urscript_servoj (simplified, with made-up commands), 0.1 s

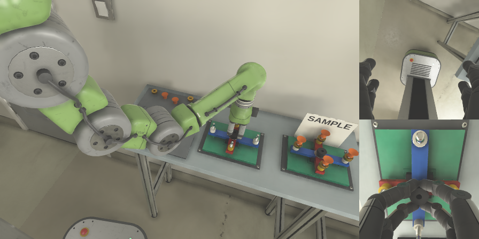R joints 48 15 21 68 131 132 92, 400 -552 66, -1 0 -100, 99 -15 -1, 0, tips 19 -7 145, 18 8 145, -18 8 145, -18 -7 145. L joints -17 -35 84 64 118 150 -124, 416 94 168, 0 0 -100, 17 -98 0, 126, tips 18 74 147, 18 -74 147, -18 -74 147, -18 74 147. Torso joints 818. Base. Camera -157 -431 721, 67 10 -74, 15 -99 0
right: servoj([0.8351, 0.2634, 0.3652, 1.1947, 2.2911, 2.3055, 1.6124])
right: rq_move(255)
right: set_thumb([0.019, -0.007, 0.145])
right: set_index([0.018, 0.008, 0.145])
right: set_middle([-0.018, 0.008, 0.145])
right: set_ring([-0.018, -0.007, 0.145])
left: servoj([-0.2992, -0.6043, 1.4587, 1.1242, 2.0680, 2.6107, -2.1708])
left: rq_move(0)
left: set_thumb([0.018, 0.074, 0.147])
left: set_index([0.018, -0.074, 0.147])
left: set_middle([-0.018, -0.074, 0.147])
left: set_ring([-0.018, 0.074, 0.147])
set_torso([0.818])
set_base([0.000, 0.000, 0.0000])

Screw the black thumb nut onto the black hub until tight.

right: servoj([0.8348, 0.2851, 0.3096, 1.2361, 2.2833, 2.3136, 2.0863])
right: set_thumb([0.019, -0.001, 0.142])
right: set_index([0.018, -0.005, 0.139])
right: set_middle([-0.018, -0.004, 0.139])
right: set_ring([-0.018, 0.005, 0.139])
